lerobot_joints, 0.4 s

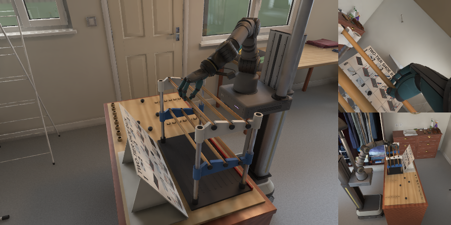R joints -42 29 0 73 -51 37 65, 569 347 348, 34 5 -94, 93 11 34, 7, tips 13 30 103, 18 50 104, 2 49 102. Torso joints 589. Base. Camera 835 987 704, -25 -82 -51, -95 30 -2
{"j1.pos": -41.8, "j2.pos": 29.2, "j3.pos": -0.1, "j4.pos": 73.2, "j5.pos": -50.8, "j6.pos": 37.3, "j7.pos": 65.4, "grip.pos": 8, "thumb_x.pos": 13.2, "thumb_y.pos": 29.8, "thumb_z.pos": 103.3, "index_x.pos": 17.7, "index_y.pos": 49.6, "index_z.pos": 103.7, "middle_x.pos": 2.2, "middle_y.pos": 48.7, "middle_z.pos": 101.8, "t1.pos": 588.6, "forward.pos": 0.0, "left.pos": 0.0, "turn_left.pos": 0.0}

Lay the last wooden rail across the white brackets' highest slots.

{"j1.pos": -41.4, "j2.pos": 28.9, "j3.pos": 0.4, "j4.pos": 72.2, "j5.pos": -49.9, "j6.pos": 38.3, "j7.pos": 64.0, "grip.pos": 12, "thumb_x.pos": 13.1, "thumb_y.pos": 28.6, "thumb_z.pos": 103.3, "index_x.pos": 17.8, "index_y.pos": 50.7, "index_z.pos": 103.6, "middle_x.pos": 2.4, "middle_y.pos": 49.8, "middle_z.pos": 101.8, "t1.pos": 588.6, "forward.pos": 0.0, "left.pos": 0.0, "turn_left.pos": 0.0}
